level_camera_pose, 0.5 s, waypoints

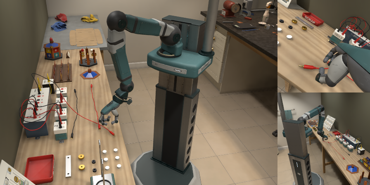R -150 910 1199, 6 97 -22, -97 -1 -26, 10, tips 18 29 106, 17 65 108, 7 44 74. Base. Camera 947, 1 50 86, 100 -1 0
R463727550506597478403499474010t500500500i500500500m500500500 B500500500

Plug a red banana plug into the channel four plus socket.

R466737543508597477405500469010t500500501m500499500
